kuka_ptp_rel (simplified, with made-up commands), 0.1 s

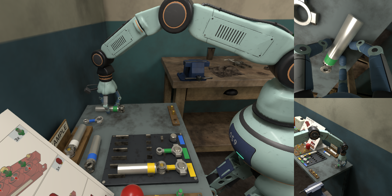R joints 23 57 60 4 56 69, 588 -255 18, 1 0 -100, -6 -100 0, 40, tips 0 -35 147, 20 12 147, -22 13 147. Torso joints 278. Base. Camera 422 414 432, -3 -88 -48, -100 4 -1

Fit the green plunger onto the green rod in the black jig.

GRIP(34.7)
SET_index({index_x -1.8, index_y -0.7, index_z 0.0})
SET_middle({middle_x 1.1, middle_y -0.6, middle_z 0.0})
